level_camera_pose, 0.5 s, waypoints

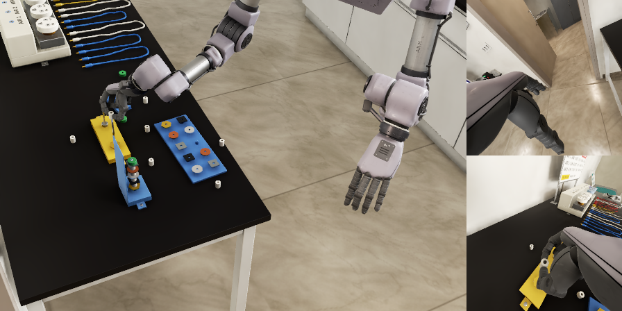R -300 1144 1302, -27 90 -34, -67 8 74, 4, tips 15 32 108, 22 56 109, 5 45 64, -12 42 58, -27 39 53. L 349 969 897, 0 100 0, 55 0 84, 96, tips 15 12 123, 26 -105 124, 5 -106 125, -16 -106 122, -40 -102 103. Base. Camera 1285, 4 70 71, 100 -5 0
R425786576473590466433508574004t500500500i500500500m500500500r500500500l500500500 L587742474500600500555500584096t500500500i500500500m500500500r500500500l500500500 B500500500

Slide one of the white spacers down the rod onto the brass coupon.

R425798576473590466433508574000t501504499i500496498
